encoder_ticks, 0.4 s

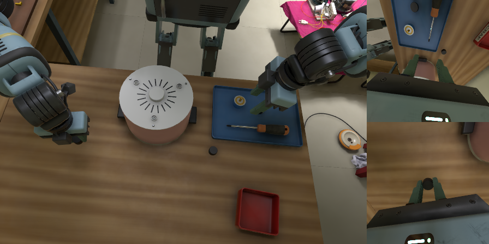R joints 95 51 -83 95 -100 85 -146, 512 -300 79, -1 0 -100, -17 99 1, 25. L joints 120 53 -98 122 100 -74 -26, 405 176 191, -3 -23 -97, 100 -7 -1, 46. Torso joints 448. Base. Camera 718 -32 730, -40 4 -92, -7 100 7
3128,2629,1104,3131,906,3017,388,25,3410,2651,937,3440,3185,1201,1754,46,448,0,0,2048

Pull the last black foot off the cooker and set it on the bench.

3066,2608,1083,3089,860,2945,377,0,3399,2691,886,3445,3085,1132,1756,46,447,0,0,2048
